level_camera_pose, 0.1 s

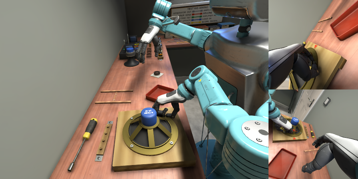R 49 247 673, 0 100 0, -77 0 -64, 81, tips 15 -1 124, 21 94 126, 4 95 126. L 82 433 455, -15 98 -12, 96 12 -26, 5, tips 17 -33 106, 18 -61 108, 6 -44 74. Base. Camera 1310, -5 53 85, 100 10 0
R512562418500600500423500436081t500500500i500500500m500500500 L520608364485598488596512474005t500500500i500500500m500500500 B500500500

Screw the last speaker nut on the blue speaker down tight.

Rm500501500 L521608364481597484598516487005t500500501m500500501
